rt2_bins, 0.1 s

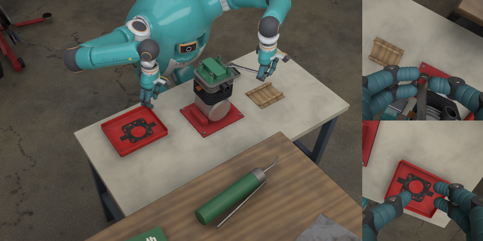R 414 -352 275, 0 -1 -100, 48 -88 1, 28, tips 0 -23 145, 12 22 147, -12 22 147. L 575 56 308, 1 13 -99, 38 -92 -11, 10, tips 0 15 128, 12 -12 131, -12 -13 131. Base. Camera 1367 -857 1374, -55 37 -75, 56 83 -1

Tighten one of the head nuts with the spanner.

0 128 128 128 128 128 128 199 128 128 128 128 128 128 128 128 128 130 123 127 129 128 118 255 128 128 128 128 128 128 128 128 128 128 128 128
